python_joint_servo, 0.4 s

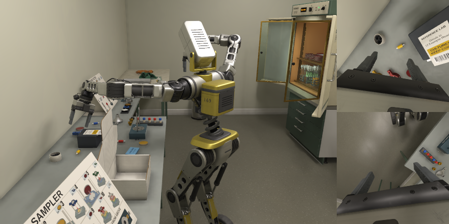R joints -16 135 36 102 -46 92 -146, 374 -276 372, 0 0 -100, 0 100 0, 110. L joints 117 72 -123 83 -104 87 4, 436 563 167, 0 40 -92, -10 -91 -39, 82. Torso joints 398. Base. Camera -951 1227 687, 69 -66 -30, -70 -72 -1
right.servo_j([-0.287, 2.357, 0.635, 1.776, -0.795, 1.603, -2.553])
right.gripper.move(0.110)
left.servo_j([2.036, 1.263, -2.150, 1.450, -1.822, 1.522, 0.069])
left.gripper.move(0.082)
torso.move(0.398)
base.move(0.000, 0.000, 0.000)

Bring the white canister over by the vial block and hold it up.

left.servo_j([1.925, 1.254, -2.134, 1.344, -1.905, 1.422, 0.614])
